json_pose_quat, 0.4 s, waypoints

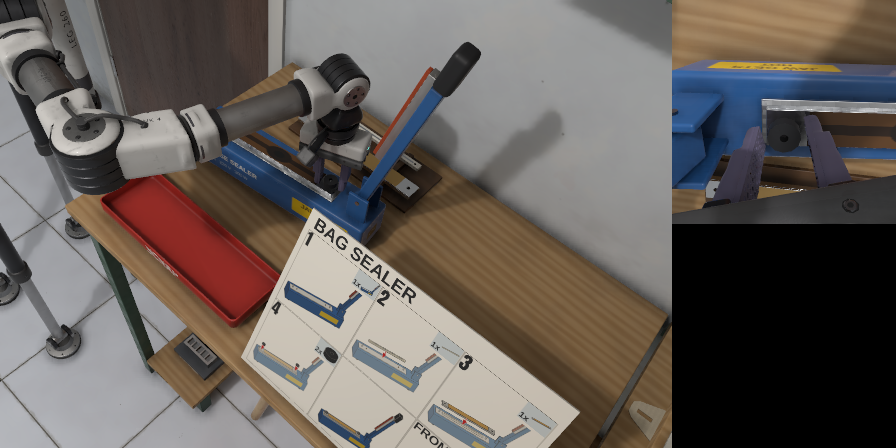R 765 176 912, 1 1 -100, -97 -23 -1, 35. Base. Camera 1092 -437 1725, -26 53 -81, 83 55 9
{"arm": {"position": [0.765, 0.176, 0.912], "rotation": [0.004, -0.784, 0.621, 0.000], "gripper": 0.035}, "base": [0.000, 0.000, 0.000]}

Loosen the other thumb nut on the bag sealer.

{"arm": {"rotation": [0.004, -0.625, 0.781, 0.000], "gripper": 0.000}, "base": [0.000, 0.000, -0.001]}
